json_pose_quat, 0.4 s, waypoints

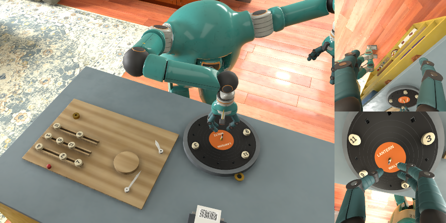R 490 -82 91, 3 7 -100, -41 -91 -8, 30, tips 0 -24 145, 12 23 147, -12 24 147. L 370 382 186, 0 0 -100, 100 -2 0, 126, tips 0 75 145, 12 -74 147, -12 -74 146. Base. Camera 1119 -456 986, -64 16 -75, 24 97 0
{"right": {"position": [0.490, -0.082, 0.091], "rotation": [0.037, -0.976, 0.213, -0.008], "gripper": 0.030, "thumb": [0.000, -0.024, 0.145], "index": [0.012, 0.023, 0.147], "middle": [-0.012, 0.024, 0.147]}, "left": {"position": [0.370, 0.382, 0.186], "rotation": [0.001, -0.713, -0.701, -0.002], "gripper": 0.126, "thumb": [0.000, 0.075, 0.145], "index": [0.012, -0.074, 0.147], "middle": [-0.012, -0.074, 0.146]}, "base": [0.000, 0.000, 0.000]}

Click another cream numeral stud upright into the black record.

{"right": {"position": [0.486, -0.233, 0.090], "rotation": [0.023, -0.901, 0.434, -0.010], "middle": [-0.012, 0.023, 0.146]}, "left": {"index": [0.012, -0.073, 0.146]}}
